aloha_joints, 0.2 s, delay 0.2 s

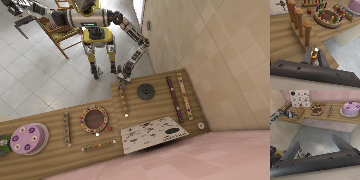R joints 106 129 -54 131 -41 84 -21, 218 -351 339, 64 47 -61, 60 -80 1, 110. L joints 33 50 -35 104 -124 50 4, 557 211 60, 67 -41 -62, -52 -86 0, 22. Torso joints 419. Base. Camera 934 248 1094, -32 8 -94, 8 100 6
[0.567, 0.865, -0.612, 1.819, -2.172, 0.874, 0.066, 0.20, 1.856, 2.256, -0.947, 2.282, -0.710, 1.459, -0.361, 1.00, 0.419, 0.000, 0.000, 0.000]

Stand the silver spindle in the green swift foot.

[0.573, 0.867, -0.610, 1.822, -2.167, 0.880, 0.067, 0.00, 1.856, 2.256, -0.947, 2.282, -0.710, 1.460, -0.362, 1.00, 0.419, 0.000, 0.000, 0.000]
